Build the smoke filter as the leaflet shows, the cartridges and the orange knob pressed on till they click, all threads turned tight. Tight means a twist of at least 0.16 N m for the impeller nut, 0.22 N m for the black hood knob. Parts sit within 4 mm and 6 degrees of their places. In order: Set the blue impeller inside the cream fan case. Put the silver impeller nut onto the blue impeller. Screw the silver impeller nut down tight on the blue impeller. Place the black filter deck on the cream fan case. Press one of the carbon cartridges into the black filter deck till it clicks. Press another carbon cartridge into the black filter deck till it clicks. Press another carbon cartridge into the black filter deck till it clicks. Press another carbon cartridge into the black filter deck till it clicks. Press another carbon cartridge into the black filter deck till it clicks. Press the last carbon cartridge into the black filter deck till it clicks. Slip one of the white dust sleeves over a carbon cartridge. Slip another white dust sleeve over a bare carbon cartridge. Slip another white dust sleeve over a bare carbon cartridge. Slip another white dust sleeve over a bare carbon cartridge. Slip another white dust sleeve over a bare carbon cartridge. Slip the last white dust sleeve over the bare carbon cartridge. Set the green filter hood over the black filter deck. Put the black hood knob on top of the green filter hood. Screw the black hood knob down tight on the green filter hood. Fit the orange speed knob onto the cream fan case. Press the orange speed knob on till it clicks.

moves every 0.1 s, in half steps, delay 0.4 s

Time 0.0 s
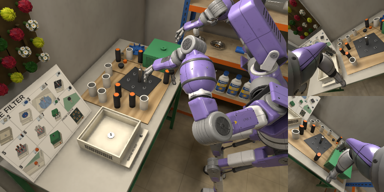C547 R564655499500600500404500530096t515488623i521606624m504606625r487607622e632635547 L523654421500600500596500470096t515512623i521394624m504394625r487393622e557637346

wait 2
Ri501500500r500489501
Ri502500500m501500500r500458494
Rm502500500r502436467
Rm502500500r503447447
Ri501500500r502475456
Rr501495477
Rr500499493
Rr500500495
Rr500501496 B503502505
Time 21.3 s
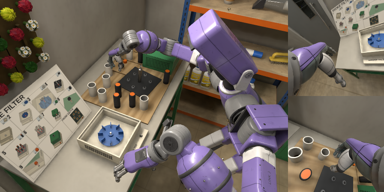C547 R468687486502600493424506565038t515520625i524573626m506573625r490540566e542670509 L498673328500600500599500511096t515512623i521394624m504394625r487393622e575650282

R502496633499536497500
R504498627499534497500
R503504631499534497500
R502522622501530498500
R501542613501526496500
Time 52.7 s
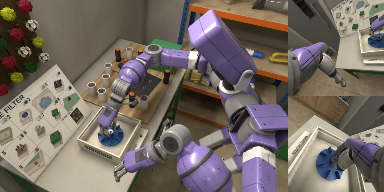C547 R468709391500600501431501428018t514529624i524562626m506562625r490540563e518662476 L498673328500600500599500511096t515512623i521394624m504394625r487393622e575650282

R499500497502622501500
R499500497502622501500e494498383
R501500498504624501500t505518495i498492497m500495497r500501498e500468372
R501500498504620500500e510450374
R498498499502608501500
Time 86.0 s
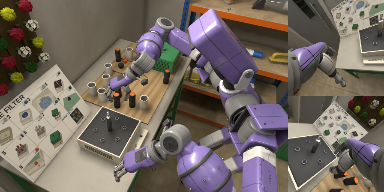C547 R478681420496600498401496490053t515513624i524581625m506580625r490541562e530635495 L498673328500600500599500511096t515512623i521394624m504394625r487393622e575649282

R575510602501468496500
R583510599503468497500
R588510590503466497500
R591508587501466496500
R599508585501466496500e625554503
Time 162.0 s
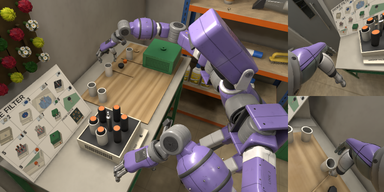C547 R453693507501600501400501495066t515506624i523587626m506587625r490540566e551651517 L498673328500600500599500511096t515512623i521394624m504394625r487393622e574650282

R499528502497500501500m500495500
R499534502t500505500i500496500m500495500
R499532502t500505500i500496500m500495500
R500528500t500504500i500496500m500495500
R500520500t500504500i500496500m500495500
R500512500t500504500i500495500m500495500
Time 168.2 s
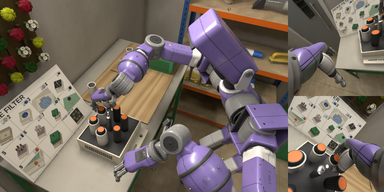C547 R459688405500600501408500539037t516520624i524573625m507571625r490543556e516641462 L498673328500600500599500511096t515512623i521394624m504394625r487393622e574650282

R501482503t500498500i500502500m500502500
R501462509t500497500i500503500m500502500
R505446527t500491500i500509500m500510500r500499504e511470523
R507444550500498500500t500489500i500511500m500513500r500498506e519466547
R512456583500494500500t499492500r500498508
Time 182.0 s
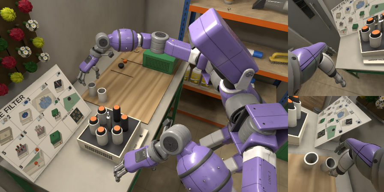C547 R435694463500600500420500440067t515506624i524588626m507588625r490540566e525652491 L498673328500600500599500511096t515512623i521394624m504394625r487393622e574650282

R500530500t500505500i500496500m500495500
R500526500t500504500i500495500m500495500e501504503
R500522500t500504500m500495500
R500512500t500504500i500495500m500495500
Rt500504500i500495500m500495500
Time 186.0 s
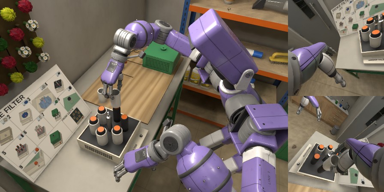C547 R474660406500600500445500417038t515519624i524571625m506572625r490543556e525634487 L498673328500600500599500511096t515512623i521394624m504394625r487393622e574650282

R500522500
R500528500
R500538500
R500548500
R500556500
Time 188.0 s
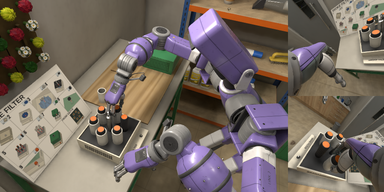C547 R475688406499600502443501418039t514518624i524572625m506573626r490543556e525645490 L498673328500600500599500511096t515512623i521394624m504394625r487393622e574650282

R480446537500510500500t501490500i500512500m500511500r500499505
R466454562500520500500i499514500m500511500r500497506e518478521
R457472582498528499500t501494500i499510500r500498506e524486532
R450492595498532499500i500503500r500499505
R446506600500536500500i500499500r500500504
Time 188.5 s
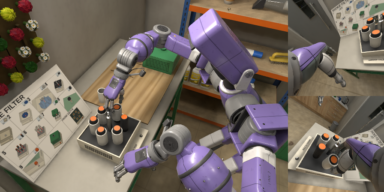C547 R474681409499600502439501421049t514514624i524578625m506578626r490542557e526643491 L498673328500600500599500511096t515512623i521394624m504394625r487393622e574650282

R444520601500536500500
R447530598500534500500
R452542589500532500500e516514521
R462550573499526502500
R472554552499514502500
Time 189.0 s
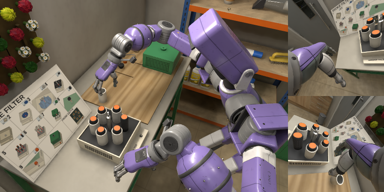C547 R462677432500600501420501440066t515506624i524588625m506587626r490540565e531641498 L498673328500600500599500511096t515512623i521394624m504394625r487393622e574650282

R484552532500506500500
R491542514
R496530505
R500514500
hold
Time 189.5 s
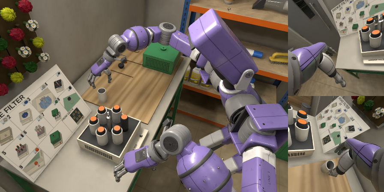C547 R452689451501600500409500458066t515506624i524588625m506587626r490540566e535646503 L498673328500600500599500511096t515512623i521394624m504394625r487393622e574650282

R501500498
R500500500
R500502500t500503500i500498500m500497500
R500512500499498502500t500505500i500495500m500495500
R499524497
R499530497t500504500i500495500m500495500
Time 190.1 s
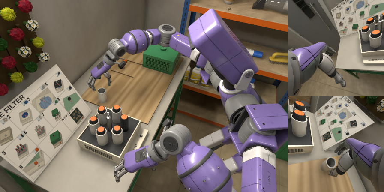C547 R451694452501600500409500459066t515506624i524588625m506587626r490540566e535649504 L498673328500600500599500511096t515512623i521394624m504394625r487393622e574650282

R498530499t500504500i500495500m500495500
R500526500t500504500i500495500m500495500
R500522500t500504500i500495500m500494500
R500514500t500504500i500495500m500494500
R500506500t500504500i500495500m500494500
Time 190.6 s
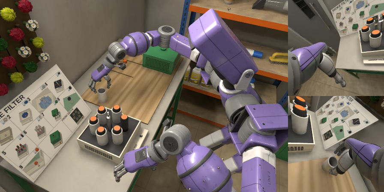C547 R451699451500600500409500458055t515511624i524582625m506581626r490540566e535651504 L498673328500600500599500511096t515512623i521394624m504394625r487393622e574650282

Rt500504500i500495500m500494500
Rt500499500i500495500m500499500
Ri500495500
Rt500502500i500499500m500498499
Rt500510499i500498499m500495498
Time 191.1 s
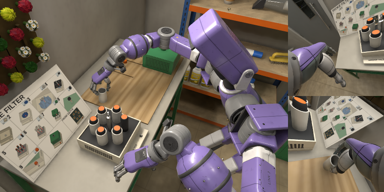C547 R451703451500600500409500458042t515516625i524574626m506573626r490540566e535652504 L498673328500600500599500511096t515512623i521394624m504394625r487393622e574650282

R500498500t501516498i499496499m500492498r500500497
R500486500t501513498m500494498e502484501
R500468500t501513498i499494499m500493498r500500497e502482501
R501448496r500500497e499476497
R505436491e501476498
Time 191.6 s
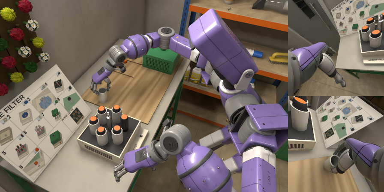C547 R451703451500600500409500458039t515517625i524571625m506572625r490540565e535652504 L498673328500600500599500511096t515512623i521394624m504394625r487393622e574650282

R511416481502506501500t501513498m500492498r500500497e498466493
R520408469500512500500r500501497e497462490
R529404449500518500500t501514498i499493499e494454483
R537410435501522498500t501516497i499492498m500491497r500501497e487450472
R547424419500524500500t501517496r500501498e483450464
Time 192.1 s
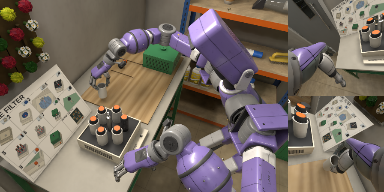C547 R452691450500600500409500459039t515518624i524571625m506572625r490540561e535648504 L498673328500600500599500511096t515512623i521394624m504394625r487393622e574650282

R552440411500524500500e480454456
R557452404500522500500r500501499e480452450
R558458400500524500500t501517497r500501499
R558466400501524498500
R556466399501522498500
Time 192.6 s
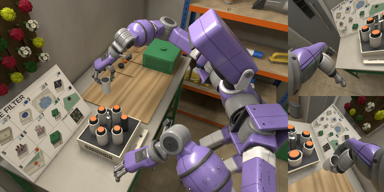C547 R462667432499600500402499478038t515518624i524571625m507571625r490542557e532634496 L498673328500600500599500511096t515512623i521394624m504394625r487393622e574650282

R554472405500520500500
R552482412500516500500e488462423
R541498430500510500500e493472438
R531510445
R518520468
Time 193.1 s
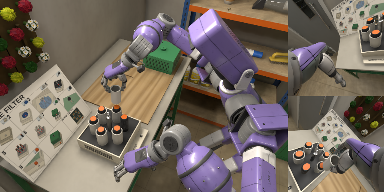C547 R476658408499600500400500497038t515518624i524571625m507571625r490543556e527624482 L498673328500600500599500511096t515512623i521394624m504394625r487393622e574650282

R510522485
R504516495
hold
R499500502498500499500
hold
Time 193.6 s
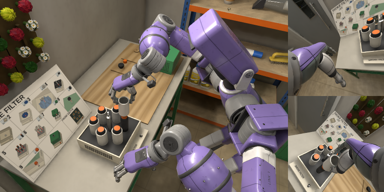C547 R484659394499600501400499503038t515518624i524571625m507571625r490543556e524619467 L498673328500600500599500511096t515512623i521394624m504394625r487393622e574650282

hold
R497510497503500497500
R496520494
R497524497503502497500
R500520500
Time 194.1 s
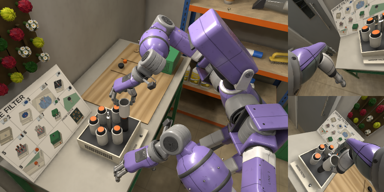C547 R485661393499600500400499503038t515518624i524571625m507571625r490543556e524620467 L498673328500600500599500511096t515512623i521394624m504394625r487393622e574650282

R500520500
R500522500
R500530500
R500538500
R500548500e494516504
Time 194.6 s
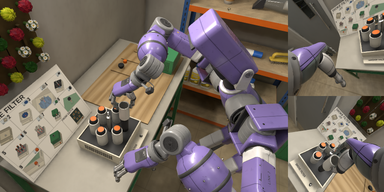C547 R484666393502600502400501504038t515518624i524571625m507571625r490543556e522621466 L498673328500600500599500511096t515512623i521394624m504394625r487393622e574650282

R500554500
R500558500
R500556500
R502548501
R502532501
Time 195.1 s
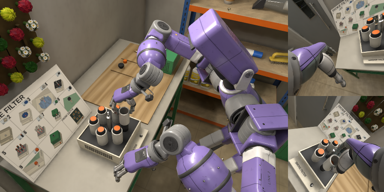C547 R484675393501600502400501504038t515518624i524571625m507571625r490543556e521625466 L498673328500600500599500511096t515512623i521394624m504394625r487393622e574650282

R502520501
R500514500
hold
hold
hold
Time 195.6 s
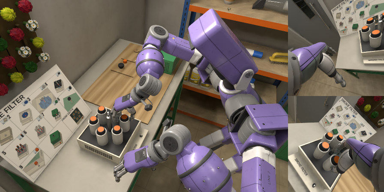C547 R484687393501600502400501504038t515518624i524571625m507571625r490543556e519631466 L498673328500600500599500511096t515512623i521394624m504394625r487393622e574650282

R500500500500496500500t501509499i500496499m500495499
R500500500500494500500t500501500i500499500m500499500
R500500500500492500500t500499500i500501500m500501500
R500498500500494500500t500499500i500502500m500502500
R501482503500496500500t500498500i500503500m500502500e506484507
R503462510t500498500i500503500m500503500
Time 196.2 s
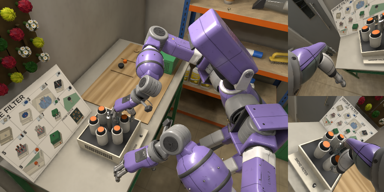C547 R484688393501600502400501502039t515517624i524571625m507571625r490543556e519632467 L498673328500600500599500511096t515512623i521394624m504394625r487393622e574650282

R505446527t500494500i500508500m500508500r500499504
R507442550t500497500r500497506
R509448580500498500500r500498508
R512462605e544494600
R516480619500496500500t500501500r500500504e557506613
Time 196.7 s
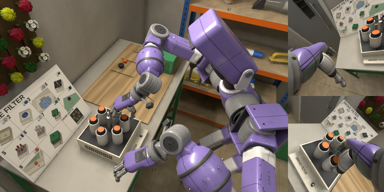C547 R485683394501600502400501498045t515514624i524575625m507575625r490543556e520629470 L498673328500600500599500511096t515512623i521394624m504394625r487393622e574650282

R516494625500496500500e566522616
R517502628501496498500r500500502e574534612
R517504628501496498500e581540603
R519504627500496500500e592544596
R524506624500496500500e600548586
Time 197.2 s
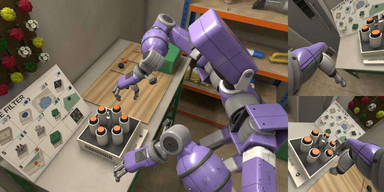C547 R487673416500600502400500497054t515512624i524581625m507581626r490540564e530628490 L498673328500600500599500511096t515512623i521394624m504394625r487393622e574650282

R529506624500496500500
R532506627501496498500
R536504622501496498500
R540504622500496500500
R547506622500496500500
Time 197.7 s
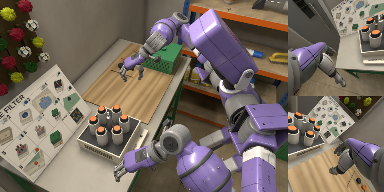C547 R493674452500600501400500492054t515512624i524581625m507581626r490540566e559642520 L498673328500600500599500511096t515512623i521394624m504394625r487393622e574650282

R551506617501496498500
R555506616501496498500
R558504613500496500500
R562504615500496500500
R565504612501496498500e573544487
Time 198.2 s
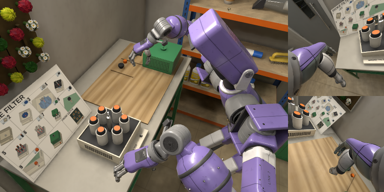C547 R503675481500600500401500489054t515512624i524581625m507581626r490540566e582654528 L498673328500600500599500511096t515512623i521394624m504394625r487393622e574650282

R568506610501496498500e559542484
R567508608500496500500
R563508602500496500500
R558508592e543498488
R550512578
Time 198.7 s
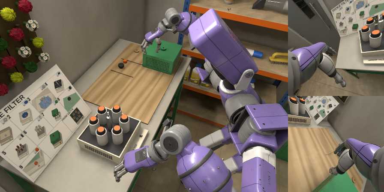C547 R519677511500600500401500485054t515512624i524581625m507581626r490540566e606665527 L498673328500600500599500511096t515512623i521394624m504394625r487393622e574650282

R538514563503500499500
R523514541
R514516525
R507512511
hold
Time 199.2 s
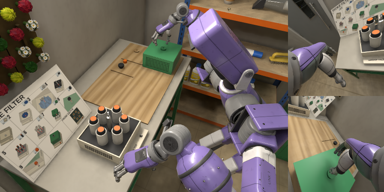C547 R535679536499600499402499482054t515512624i524581625m507581626r490540566e618669523 L498673328500600500599500511096t515512623i521394624m504394625r487393622e574650282

hold
hold
R503514499t500505500i500495500m500495500
R506528500501500498500
R506534500t500505500i500495500m500495500
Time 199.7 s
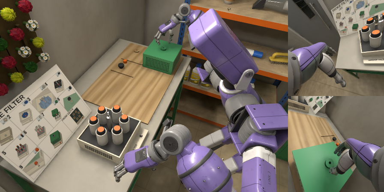C547 R539682543500600500402500482054t515512624i524581625m507581626r490540566e620669522 L498673328500600500599500511096t515512623i521394624m504394625r487393622e574650282

R502534501t500504500i500495500m500494500
R500528500t500504500i500495500m500494500e504514495
R500522500t500504500i500495500m500494500
R500512500t500504500i499500500m500494500
R500506500t500504500i499501500m500500499
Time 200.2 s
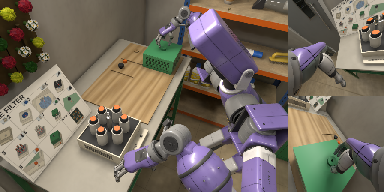C547 R540687543501600501402501482044t515517624i524576625m507576626r490540566e622670521 L498673328500600500599500511096t515512623i521394624m504394625r487393622e574650282

R500502500t500504500m500501500
Rt500501500
Rt500508498i500496499m500494499r500500499
Rt501517496i499491499m499489497r500500497
Rt502524493i499488498m499486496
Rm499488496r500500497
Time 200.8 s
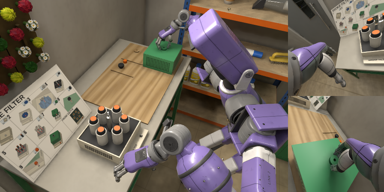C547 R540691543500600501402501482035t515523625i523574625m507571625r490540566e623673520 L498673328500600500599500511096t515512623i521394624m504394625r487393622e574650282

Rt501517496i500493499m500491498r500500497
R500498500m500491497
R499486497r500500497
R496472492r500501497
R490458481t501518495i499493498m500490496
R485448467t501520494i498491498m500489496r500501497
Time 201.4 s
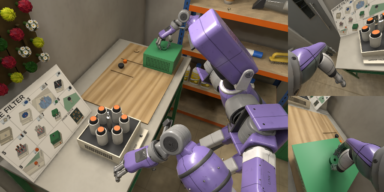C547 R539691543500600500402500482030t515525624i524570625m506569625r490541562e623673520 L498673328500600500599500511096t515512623i521394624m504394625r487393622e574650282

R476446449t502522493i498490497m499488495e479486511
R468448431t502524493m499487496r500501498e472488513
R460452417e469486514
R457458408498500499500r500501499e462480516
R455462402e455476518
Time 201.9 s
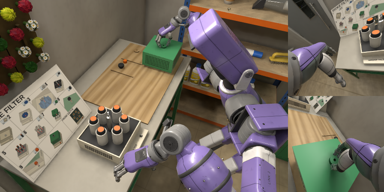C547 R538684539500600501402500482030t515525624i524570625m507569625r490542558e621670522 L498673328500600500599500511096t515512623i521394624m504394625r487393622e574650282

R453466402e449474517
R454468400e441470516
R452466399e431466515
R454470400e421464511
R454468400e412462506
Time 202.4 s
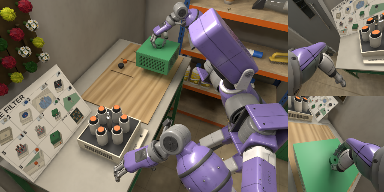C547 R526672515501600500402501483029t516525624i523570625m506569626r490543556e609664527 L498673328500600500599500511096t515512623i521394624m504394625r487393622e574651282

R454468400
R455466402t501523493m500487495
R454466400
R454468400
R453470402
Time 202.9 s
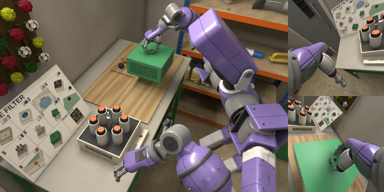C547 R514664489501600500402501482029t516525624i523570625m506569626r490543556e587653529 L498673328500600500599500511096t515512623i521394624m504394625r487393622e574650282

R454468400e402448453
R454466400
R454466400
R455468402
R455468402
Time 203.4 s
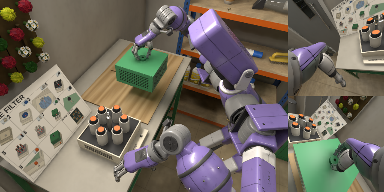C547 R501656462501600500402501482029t516525624i523570625m506569626r490543556e559641521 L498673328500600500599500511096t515512623i521394624m504394625r487393622e574650282

R454468400
R455468398t500523493e440458414
R455468402e453458414
R455468402
R455474402
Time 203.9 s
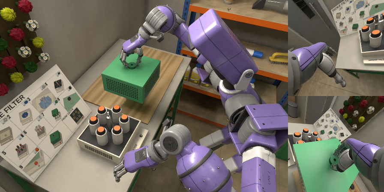C547 R490648439501600500402501482029t516525624i523570625m506569626r490543556e541632506 L498673328500600500599500511096t515512623i521394624m504394625r487393622e574650282

R455482402
R459500410
R465520423
R471546440e482510451
R478564456
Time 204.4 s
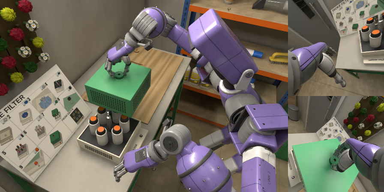C547 R477641410501600500402501483029t515525624i523570625m506569626r490543556e526621476 L498673328500600500599500511096t515512623i521394624m504394625r487393622e574650282

R485576471
R493578485499500502500
R496572494
R498556499
R502538501
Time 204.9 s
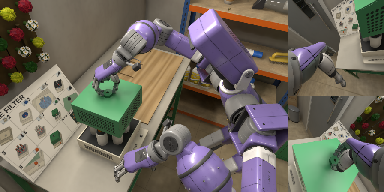C547 R469651393501600500402501482029t515525624i523570625m506569626r490543556e520625464 L498673328500600500599500511096t515512623i521394624m504394625r487393622e574650282

R502526501
R500512500
hold
hold
hold
